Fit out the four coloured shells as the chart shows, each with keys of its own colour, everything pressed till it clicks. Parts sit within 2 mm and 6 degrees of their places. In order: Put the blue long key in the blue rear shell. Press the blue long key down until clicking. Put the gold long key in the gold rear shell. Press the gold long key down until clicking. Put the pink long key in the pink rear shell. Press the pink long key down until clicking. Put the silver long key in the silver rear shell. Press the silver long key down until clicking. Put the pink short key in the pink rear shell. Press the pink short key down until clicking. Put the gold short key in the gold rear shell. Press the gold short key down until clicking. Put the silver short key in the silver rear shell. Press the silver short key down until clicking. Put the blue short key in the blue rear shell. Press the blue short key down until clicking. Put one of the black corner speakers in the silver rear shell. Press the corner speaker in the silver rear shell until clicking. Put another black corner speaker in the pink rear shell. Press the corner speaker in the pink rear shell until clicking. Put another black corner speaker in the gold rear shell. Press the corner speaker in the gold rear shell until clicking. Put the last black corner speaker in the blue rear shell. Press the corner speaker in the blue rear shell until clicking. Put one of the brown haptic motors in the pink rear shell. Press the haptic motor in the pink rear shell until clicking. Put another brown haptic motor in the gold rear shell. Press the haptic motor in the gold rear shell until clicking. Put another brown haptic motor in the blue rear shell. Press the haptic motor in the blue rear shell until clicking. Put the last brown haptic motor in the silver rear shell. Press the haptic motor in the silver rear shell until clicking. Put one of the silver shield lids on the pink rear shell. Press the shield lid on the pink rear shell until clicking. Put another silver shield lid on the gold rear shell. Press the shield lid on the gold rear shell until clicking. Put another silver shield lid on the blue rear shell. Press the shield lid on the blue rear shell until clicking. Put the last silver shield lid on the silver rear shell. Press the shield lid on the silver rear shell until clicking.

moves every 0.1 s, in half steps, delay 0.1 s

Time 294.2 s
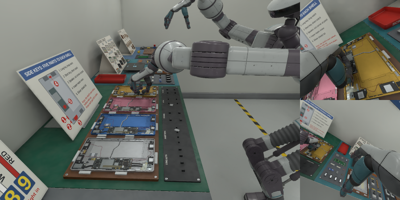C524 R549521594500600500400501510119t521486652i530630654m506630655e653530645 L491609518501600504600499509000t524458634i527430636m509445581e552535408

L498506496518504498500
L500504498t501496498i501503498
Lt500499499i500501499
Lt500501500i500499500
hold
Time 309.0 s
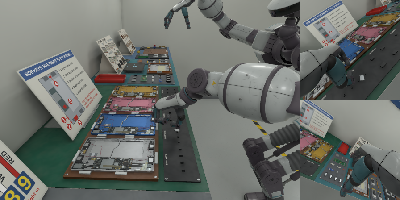C524 R549521594500600500400501510119t521486652i530630654m506630655e654530645 L524604420499600509591505460009t525463634i526421636m509446592e621537315

L530532499e514510494
L512522500e504508498
L504508500500502498500
hold
hold
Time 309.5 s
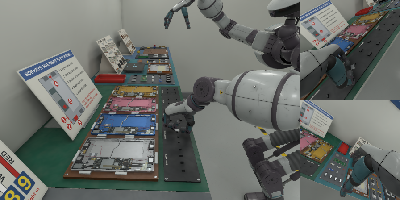C524 R549521594501600500400501510119t521486652i530630654m506630655e654530645 L533610420504600509587501450009t525463634i526421636m509446592e625539313

L500502512
L499506522502502500500
L500508520
L500510510
L502510502
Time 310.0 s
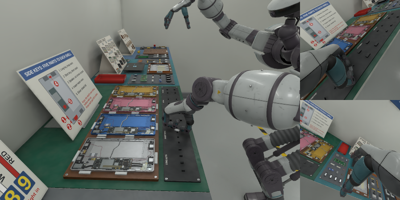C524 R549521594501600500400501510119t521486652i530630654m506630655e654530645 L532611423504599510586502449009t525463634i526421636m509446592e623539314

L502510500
L500508500
hold
Lt499500500
Lt499501500i500502500
Lt499497500i500505500
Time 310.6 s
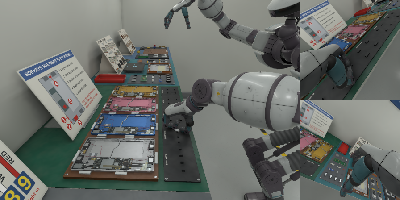C524 R549521594500600500400500510119t521486652i530630654m506630655e654530645 L533612424504599510586502449008t524463633i526421635m509446592e622539314

hold
Lt500496500i500505500
Li500505500
Lt500501500i500501500
L500504498t501499499i501502498m500500498
Lt501498499i501502498m500501496
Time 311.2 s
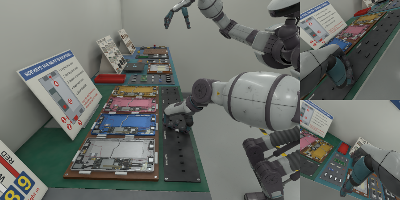C524 R549521594500600500400501510119t521486652i530630654m506630655e654530645 L532612424504599510586502449004t524461633i527426636m509446592e622539314

Lt501497499i501504498
Li500504499m500500496
Lm500500496
hold
Lt500497499m500500496
